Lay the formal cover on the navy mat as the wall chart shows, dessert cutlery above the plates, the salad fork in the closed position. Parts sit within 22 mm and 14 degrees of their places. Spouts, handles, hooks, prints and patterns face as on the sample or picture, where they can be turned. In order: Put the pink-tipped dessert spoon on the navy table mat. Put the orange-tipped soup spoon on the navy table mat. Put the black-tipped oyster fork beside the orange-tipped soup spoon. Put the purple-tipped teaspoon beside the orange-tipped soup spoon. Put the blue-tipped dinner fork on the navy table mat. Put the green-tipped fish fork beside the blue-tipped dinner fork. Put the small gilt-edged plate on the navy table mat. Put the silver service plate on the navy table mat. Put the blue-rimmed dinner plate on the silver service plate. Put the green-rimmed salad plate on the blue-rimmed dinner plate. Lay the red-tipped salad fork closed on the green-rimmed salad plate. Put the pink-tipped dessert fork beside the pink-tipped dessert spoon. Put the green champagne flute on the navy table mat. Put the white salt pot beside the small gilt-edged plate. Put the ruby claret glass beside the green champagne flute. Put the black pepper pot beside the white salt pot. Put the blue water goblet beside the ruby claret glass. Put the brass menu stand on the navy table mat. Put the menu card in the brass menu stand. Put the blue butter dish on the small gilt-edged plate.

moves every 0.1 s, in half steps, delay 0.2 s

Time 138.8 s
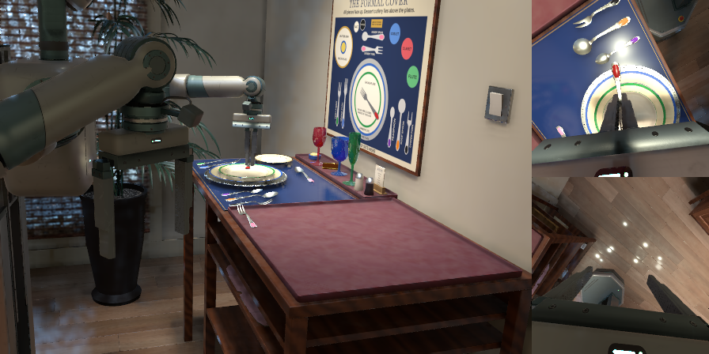C515 R459583446500600500436500423128e394553407 L489619721498599488401500513007e405555734

L487544527
L494534513501502498500
L496520502
hold
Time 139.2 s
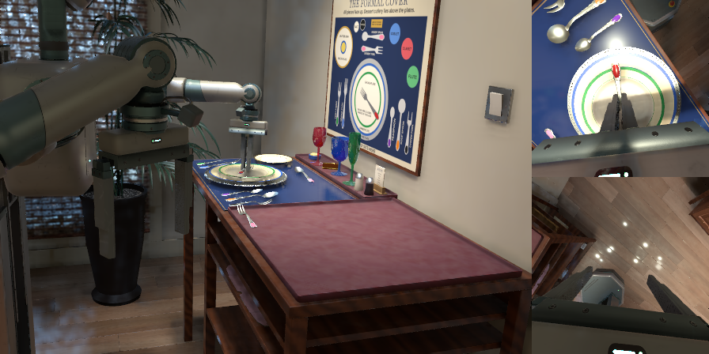C515 R459583446500600500436500423128e394553407 L487625728497599488402499520007e404556735

L498502499
hold
hold
hold
hold
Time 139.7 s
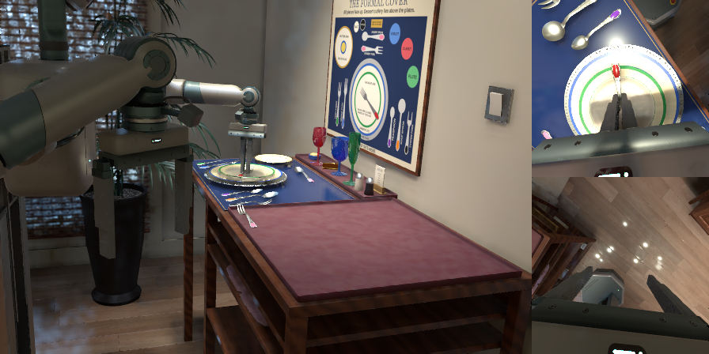C515 R459583446500600500436500423128e394553407 L486627728498599488402500520007e403557735

hold
L499498497
L499498497500502500500
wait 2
L498498499
hold
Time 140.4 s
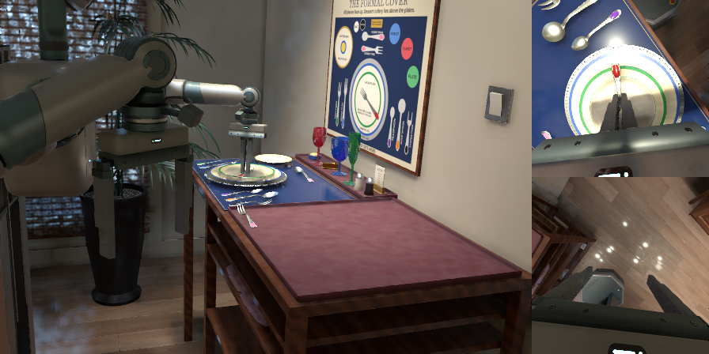C515 R459583446500600500436500423128e394553407 L487627728497599488402500521007e403557735

hold
L498498499500500500521
hold
hold
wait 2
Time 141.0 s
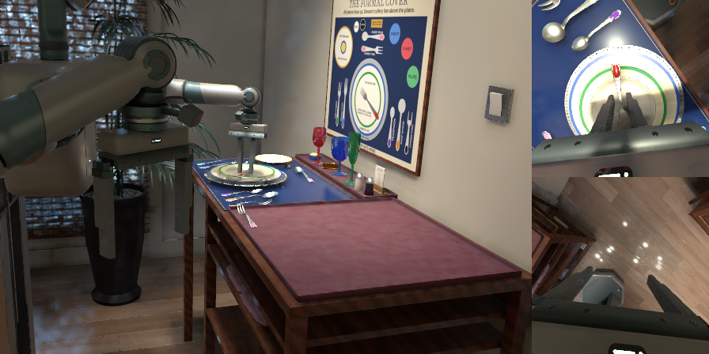C515 R459583446500600500436500423128e394553407 L487627728497599488402500521028e403557735

hold
L498492499
L498478499
L498454499e502480501
L497426501e499470502
L497414501
L497422501
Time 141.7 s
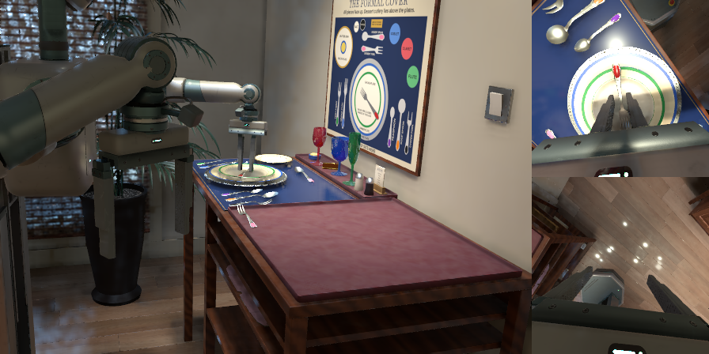C515 R459583446500600500436500424128e394553407 L487622728497599488402500521028e403555735

L498444499
L498468499
L500484500
hold
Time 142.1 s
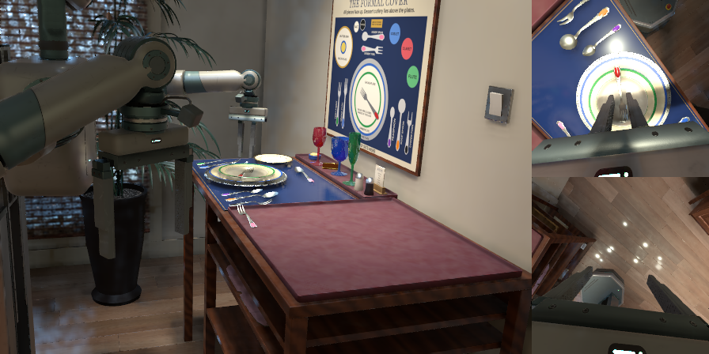C515 R459583446500600500436500423128e394553407 L487611728497599488402500521028e403552735

hold
hold
B501501500
B506506496
B515516490
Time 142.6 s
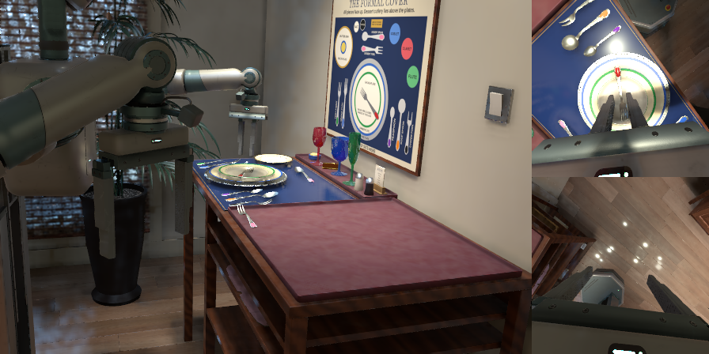C515 R459583446500600500436500423128e394553407 L487611728497599488402500521028e404552735

B525527483
B533536479
B538541475
B540542474
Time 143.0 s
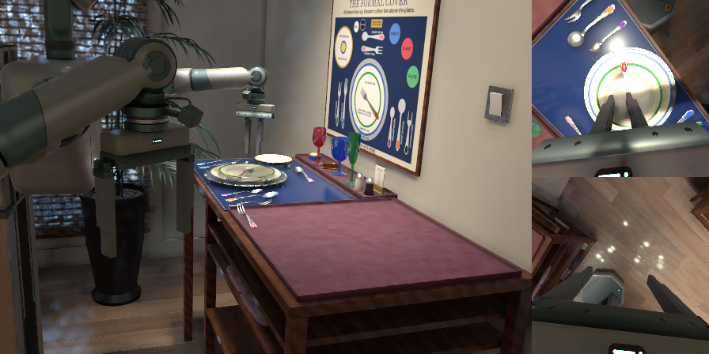C515 R460583451500600500433500426128e395553417 L498610732497599489403500525028e419552745

B539540475
B534535478
B525527483
B515516489
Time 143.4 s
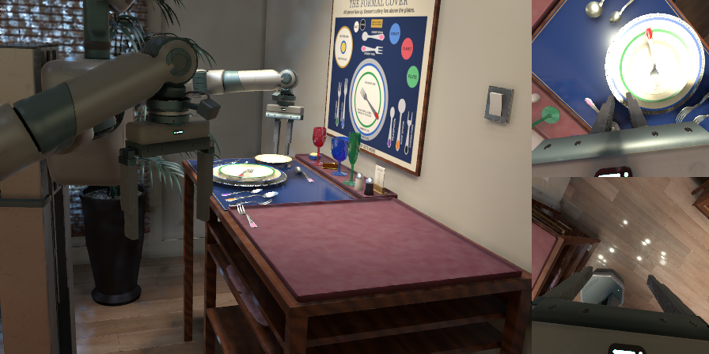C515 R466583466500600500428500431128e396553435 L524611743496599488405500532028e445552760

hold
hold
hold
hold
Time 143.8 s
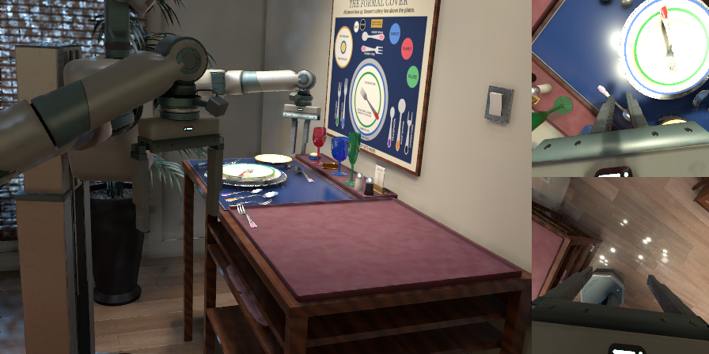C515 R467583471500600500426500433128e396553440 L533611746495599488406500534028e451551764

hold
hold
hold
hold
